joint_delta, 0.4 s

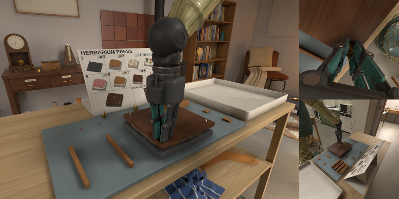R joints 127 29 35 114 113 49 163, 669 -143 908, -1 0 -100, -97 22 1, 13. Torso joints 640. Base. Camera 539 235 1140, 39 -86 -34, -91 -42 1

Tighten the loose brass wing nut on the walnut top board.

R484520526502471524294529 B500500500
